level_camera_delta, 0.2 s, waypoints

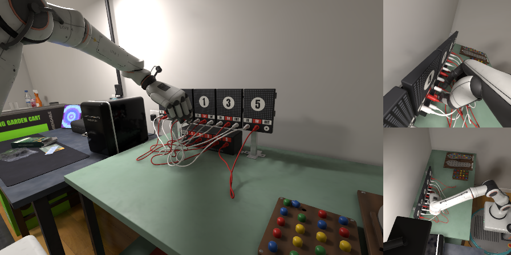R -45 187 755, 24 93 26, 81 -5 -59, 4, tips 30 48 177, 30 85 178, 9 62 105, -14 57 94, -30 56 85. Base. Camera 1097, -2 28 96, 100 6 0

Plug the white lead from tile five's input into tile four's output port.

R500501498498500497499t500500500i500500500m500500499r500499500l500500500 B500500500
